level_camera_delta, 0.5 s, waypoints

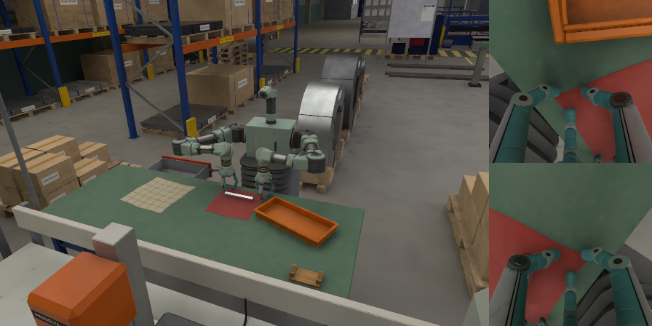R -126 950 1660, 0 100 0, 49 0 87, 38, tips 0 -27 146, 23 13 147, -23 13 146. L 73 949 1569, -1 100 -1, -33 -1 -94, 37, tips 0 27 147, 23 -13 147, -23 -13 146. Base. Camera 1814, -1 43 90, 100 3 0

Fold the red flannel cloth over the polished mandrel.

R502500493500500500487t500507500i493496500m505497500 L494502498500500500484t500491500i492504500m507504500 B500500500
